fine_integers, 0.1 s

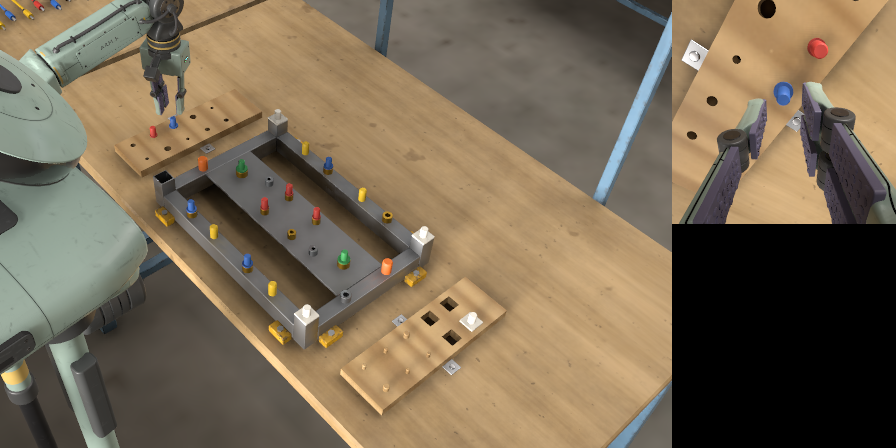R 652 346 79, 0 0 -100, -49 87 0, 26. Base. Camera -139 -736 1146, 54 42 -73, 67 -74 6
65175,34639,7887,7885,-30407,23,2643,0,0,0

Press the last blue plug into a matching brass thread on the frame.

65203,34556,7903,7890,-30400,-33,2643,2,1,1
